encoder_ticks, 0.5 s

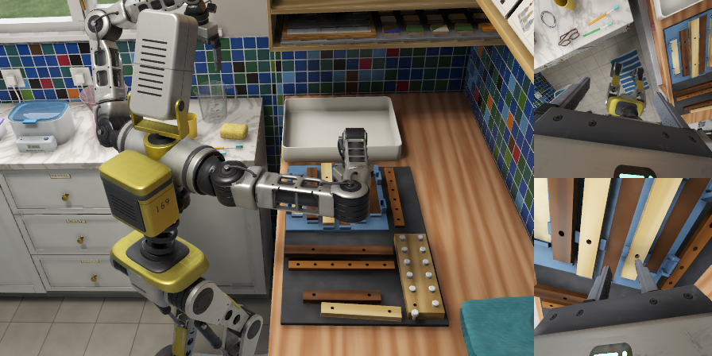R joints 100 75 -103 109 -89 86 -32, 396 -365 80, 1 0 -100, 91 -41 0, 41. L joints 156 26 -111 88 147 -105 58, 322 111 427, 0 0 -100, 0 -100 0, 110. Torso joints 402. Base. Camera -727 -1005 1132, 61 52 -60, 62 -78 -6
3188,2907,874,3287,1039,3024,1679,41,3821,2348,787,3047,3720,850,2710,110,402,0,0,2048

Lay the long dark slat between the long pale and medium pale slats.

3187,3026,888,3389,1023,3048,1428,42,3821,2348,787,3047,3719,850,2710,110,402,0,0,2048
